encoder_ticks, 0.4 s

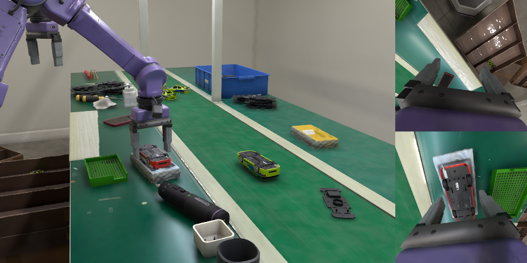R joints 151 2 -32 108 33 -56 -83, 435 -444 56, -1 0 -100, -83 56 1, 82. L joints 154 -10 35 68 25 -104 68, 489 -14 272, 0 0 -100, 0 100 0, 94. Torso joints 566. Camera -355 -985 419, 85 43 -31, 45 -89 -1
3765,2074,1684,3275,2421,1415,1100,82,3803,1937,2444,2816,2337,867,2827,94,566

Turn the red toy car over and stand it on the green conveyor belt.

3750,2081,1689,3279,2419,1441,1092,82,3802,1937,2444,2816,2337,867,2827,94,566
